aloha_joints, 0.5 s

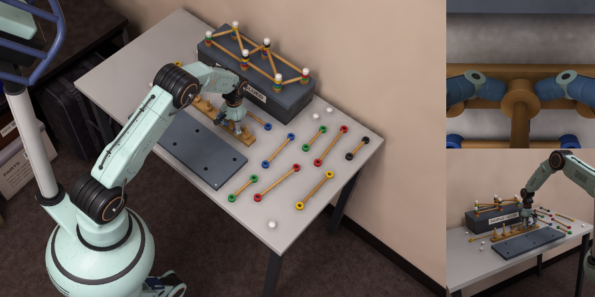R joints -5 51 78 -1 44 -56, 579 55 23, 0 0 -100, 46 89 0, 28, tips 0 -22 132, 19 11 132, -19 11 132. Torso joints 288. Base. Camera -245 -716 1576, 39 39 -83, 70 -71 -1
[-0.091, 0.894, 1.366, -0.016, 0.760, -0.986, 0.20, 0.000, -0.022, 0.132, 0.019, 0.011, 0.132, -0.019, 0.011, 0.132, 0.288, 0.000, 0.000, 0.000]

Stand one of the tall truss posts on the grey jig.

[-0.100, 0.826, 1.422, -0.017, 0.773, -0.977, 0.09, 0.000, -0.004, 0.119, -0.004, -0.002, 0.112, 0.004, -0.002, 0.112, 0.288, 0.000, 0.000, 0.000]
